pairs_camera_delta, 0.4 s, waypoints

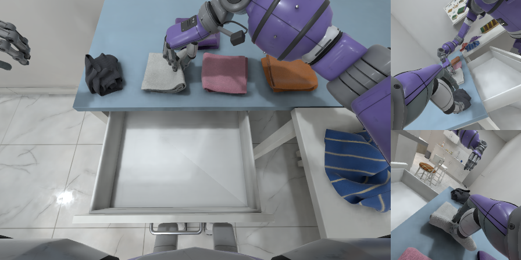R -49 -186 478, -19 38 91, -98 0 -20, 3, tips 16 36 124, 21 54 127, 5 54 126, -13 48 122. L -381 -144 343, 26 32 91, -96 22 19, 34, tips 15 -22 124, 21 -71 125, 4 -71 125, -12 -72 122. Base. Head 0 69. Camera 1250, 0 -36 -93

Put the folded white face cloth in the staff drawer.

R: position x=-30 y=-31 z=-108 rotation rx=+1.2 ry=+9.0 rz=-3.3 grip=-3 thumb thumb_x=+3 thumb_y=+34 thumb_z=-16 index index_x=-2 index_y=-23 index_z=-10 middle middle_x=+0 middle_y=-11 middle_z=-5 ring ring_x=+0 ring_y=+0 ring_z=-1 | L: position x=+0 y=+0 z=+0 thumb thumb_x=+0 thumb_y=+1 thumb_z=+0 ring ring_x=+0 ring_y=+0 ring_z=+0
